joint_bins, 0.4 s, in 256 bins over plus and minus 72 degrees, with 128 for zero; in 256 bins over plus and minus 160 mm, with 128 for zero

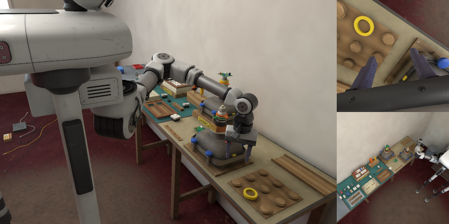R joints -48 104 99 114 80 76 -109, 684 -67 920, 0 0 -100, -71 71 0, 62. Torso joints 662. Base. Camera 92 -627 1470, 41 80 -43, 89 -45 2

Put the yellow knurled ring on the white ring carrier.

150 120 138 117 136 123 116 144 128 128 128 128
